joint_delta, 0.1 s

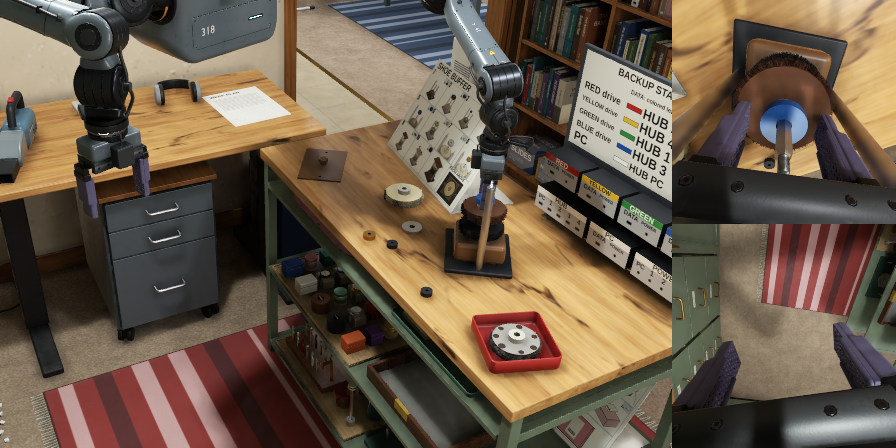R joints 16 110 -20 130 -75 13 125, 300 -463 394, 0 0 -100, 0 100 0, 94. L joints 84 37 -116 67 -61 7 -24, 561 344 169, 0 0 -100, 56 -83 0, 66. Torso joints 672. Base. Camera 1340 -1090 1099, -55 64 -54, 74 67 3

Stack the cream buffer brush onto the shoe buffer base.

R499499501500500500501500 L514508504515486499503490 B500500500
